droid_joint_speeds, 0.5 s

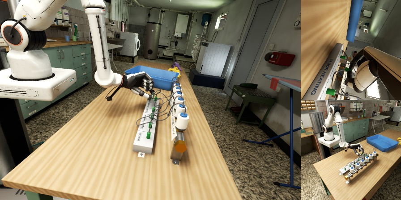R joints 6 37 135 -10 -82 -40, 660 46 102, 90 -19 -40, 26 96 14, 0, tips 27 50 155, 29 78 157, 10 64 89, -14 61 79, -31 59 72. Torso joints 501. Base. Camera 538 -714 421, 12 90 -42, 99 -7 12

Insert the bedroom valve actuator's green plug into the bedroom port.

[-0.01, 0.02, 0.00, 0.03, 0.00, -0.04, 1.00, -0.003, -0.016, 0.010, -0.003, 0.012, 0.007, 0.000, 0.000, -0.002, 0.000, 0.000, 0.000, -0.002, 0.002, -0.002, 0.000, 0.000, 0.000, 0.000]
